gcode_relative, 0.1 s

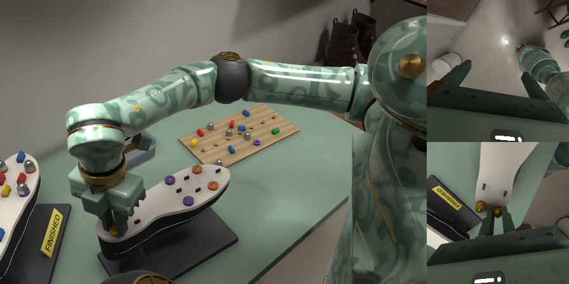R 536 47 186, 0 0 -100, -99 16 0, 18. L 202 579 301, 0 0 -100, 0 -100 0, 110. Base. Camera 273 466 787, 16 -74 -66, -97 -23 2

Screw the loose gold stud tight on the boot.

T1 G91 G1 X0.0 Y0.0 Z0.0 A-0.2 B-0.1 C-12.0 S0.0
